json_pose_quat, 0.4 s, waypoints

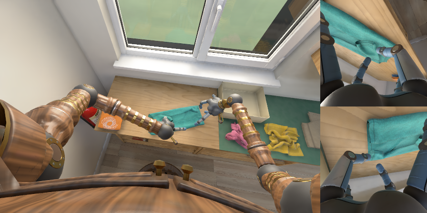R 637 -243 923, 19 39 -90, 40 81 44, 30, tips 0 -25 179, 145 0 157, 0 25 179, -145 0 158. L 454 35 927, 43 5 -90, -90 -3 -43, 31, tips 0 25 179, 144 0 159, 0 -25 179, -146 0 157. Base. Camera 100 8 1896, 46 7 -88, 15 -99 0
{"right": {"position": [0.637, -0.243, 0.923], "rotation": [0.051, 0.221, 0.949, 0.219], "gripper": 0.030, "thumb": [0.000, -0.025, 0.179], "index": [0.145, 0.000, 0.157], "middle": [0.000, 0.025, 0.179], "ring": [-0.145, 0.000, 0.158]}, "left": {"position": [0.454, 0.035, 0.927], "rotation": [0.169, -0.705, 0.674, -0.140], "gripper": 0.031, "thumb": [0.000, 0.025, 0.179], "index": [0.144, 0.000, 0.159], "middle": [0.000, -0.025, 0.179], "ring": [-0.146, 0.000, 0.157]}, "base": [0.000, 0.000, 0.000]}

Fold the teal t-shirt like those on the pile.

{"right": {"position": [0.598, -0.233, 0.950], "rotation": [0.024, 0.246, 0.964, 0.098], "thumb": [0.000, -0.025, 0.178], "index": [0.146, 0.000, 0.157]}, "left": {"position": [0.470, 0.069, 0.952], "rotation": [0.076, -0.578, 0.810, -0.065], "index": [0.147, 0.000, 0.158], "ring": [-0.146, 0.000, 0.158]}}
